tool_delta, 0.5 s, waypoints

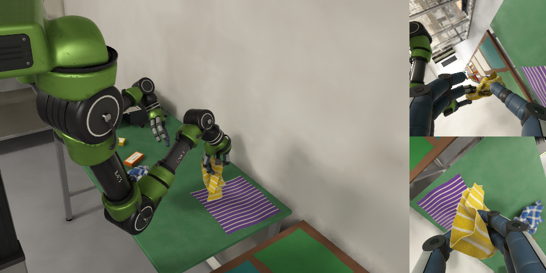R 100 771 1052, 0 98 20, -99 2 -11, 0, tips 0 -7 146, 12 4 147, -12 4 148. L -90 769 1211, 34 38 -86, 39 77 50, 35, tips 0 27 145, 12 -26 146, -12 -26 146. Base. Camera 1071, 4 52 85, 100 -9 0

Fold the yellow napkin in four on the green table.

R488492483507494517500t500530481i500477487m500474485 L516510500521472467501t500500500i500499500m500500500 B500500500
